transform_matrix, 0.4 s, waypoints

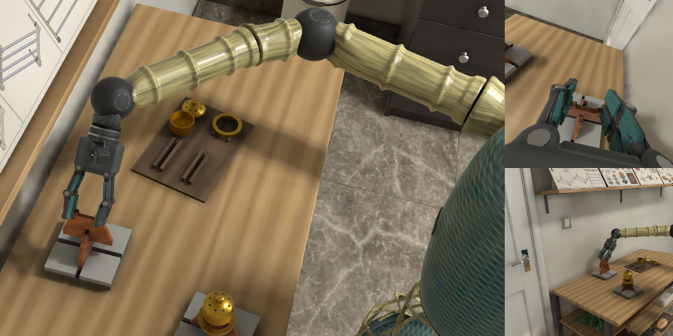R 837 310 159, -13 72 -69, 98 18 1, 51. Base. Camera 299 1097 1473, 17 -62 -77, -91 -40 11
matrix: -0.135 0.983 -0.126 0.837 0.672 0.184 0.718 0.310 0.728 0.012 -0.685 0.159; gripper: 0.051
base: 0.000 0.000 0.000

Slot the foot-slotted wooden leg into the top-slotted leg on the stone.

matrix: -0.127 0.983 -0.133 0.837 0.667 0.184 0.722 0.309 0.734 0.003 -0.679 0.154; gripper: 0.038
